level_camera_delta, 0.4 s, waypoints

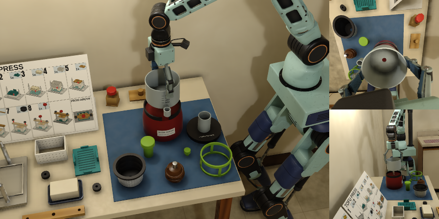R -29 1079 1203, 0 100 -2, -38 1 93, 123. Camera 1320, -1 71 71, 100 2 0

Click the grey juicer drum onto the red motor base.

R496510506500500500490
